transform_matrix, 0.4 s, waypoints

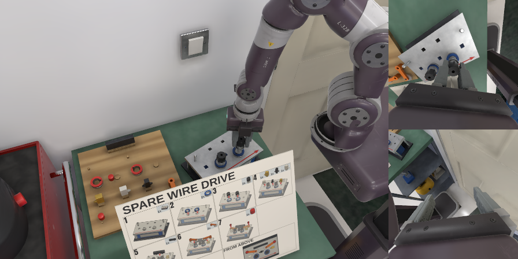R 271 -234 188, 32 59 -74, 82 -56 -9, 94. L 198 372 127, 0 0 -100, -41 -91 0, 26. Base. Camera -292 706 884, 59 -23 -77, -36 -93 0
right matrix: 0.470 0.822 0.321 0.271 0.581 -0.562 0.588 -0.234 0.664 -0.090 -0.742 0.188; gripper: 0.094
left matrix: 0.910 -0.415 -0.003 0.198 -0.415 -0.910 -0.003 0.372 -0.002 0.004 -1.000 0.127; gripper: 0.026
base: 0.000 0.000 0.000

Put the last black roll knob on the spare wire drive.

right matrix: 0.470 0.822 0.321 0.271 0.581 -0.562 0.589 -0.234 0.665 -0.090 -0.742 0.188
left gripper: 0.001
base: 0.000 0.000 -0.001
